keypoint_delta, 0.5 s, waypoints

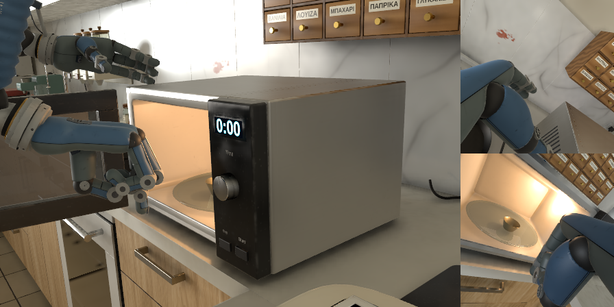R -181 275 769, 34 94 8, 91 -35 21, 0, tips 37 70 129, 32 77 199, 11 70 120, -18 64 107. L -279 37 1238, 79 36 -50, -52 -3 -85, 154, tips 26 17 196, 37 -167 199, 7 -168 200, -22 -169 194. Camera 315, -1 23 97, 100 5 0

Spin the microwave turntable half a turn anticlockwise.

done
